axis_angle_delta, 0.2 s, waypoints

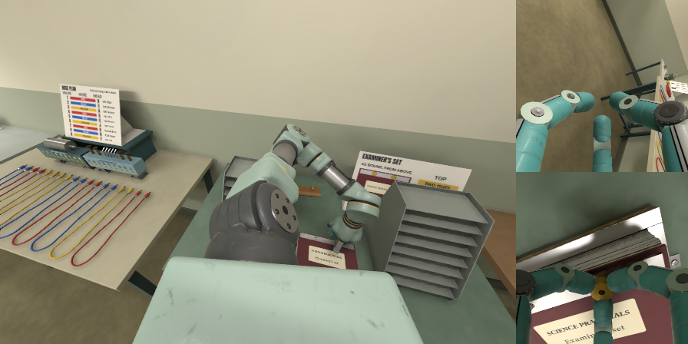R -254 -412 87, 0 0 -100, -47 88 0, 15, tips 0 -15 132, 14 6 132, -13 9 131. L 461 286 162, 94 0 -34, 34 0 94, 17, tips 0 17 147, 14 -9 147, -15 -8 147. Base. Head -86 42. Camera 27 -85 726, 5 -74 -67, -100 -7 0

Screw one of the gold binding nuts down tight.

right position: 0.0 0.0 0.0; rotation: 0.00 0.00 -1.00 19.0; gripper: 0.0; thumb: 0.0 0.9 -0.6; index: -1.5 -0.6 -1.1; middle: 1.3 -0.9 -1.1
left position: 0.0 0.0 0.0; rotation: -0.98 0.21 -0.01 0.1; gripper: 1.7; thumb: 0.0 0.0 -0.1; index: 0.0 0.0 0.0; middle: 0.0 0.0 0.0
base: 0.0 0.0 0.0
